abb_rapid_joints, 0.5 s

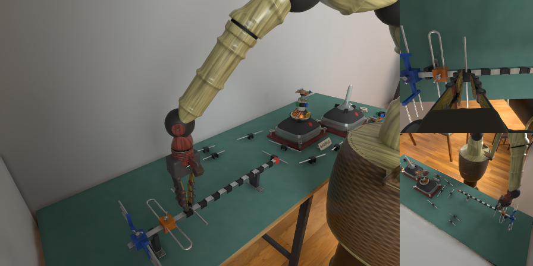R joints -55 37 33 74 1 36 51, 396 534 882, 0 1 -100, 6 -100 -1, 19. Torso joints 324. Base. Camera -126 794 1432, 75 -47 -47, -55 -83 -5
MoveAbsJ [-55.4,37.1,32.8,73.6,0.6,35.8,51.3], vmax, fine, tool0;
g_MoveTo 18.8;
Set_torso [323.8];
Set_base [0.0,0.0,0.0];

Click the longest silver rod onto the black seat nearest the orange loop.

MoveAbsJ [-55.3,39.1,33.3,72.5,0.7,34.3,51.2], vmax, fine, tool0;
g_MoveTo 9.8;
